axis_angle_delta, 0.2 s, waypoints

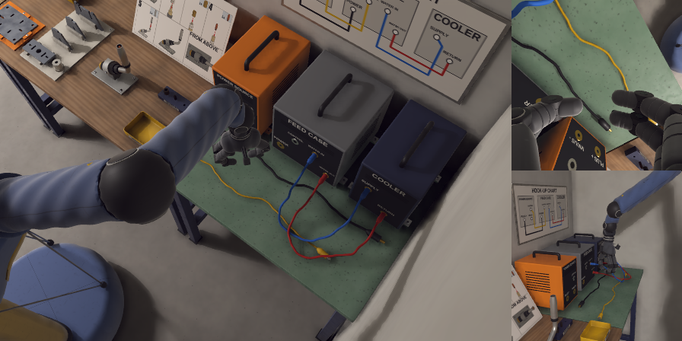R 498 -729 976, 10 4 -99, -44 90 -1, 36, tips 0 -30 159, 15 28 160, -15 28 160. Base. Camera -155 -974 2281, 43 13 -90, 28 -96 -1

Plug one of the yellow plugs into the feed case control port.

position: 1.0 6.2 -0.6; rotation: 0.04 0.00 1.00 14.0; gripper: 3.6; thumb: 0.0 0.0 0.1; index: 0.0 0.1 0.0; middle: 0.0 0.0 0.0
base: 0.0 0.0 0.0
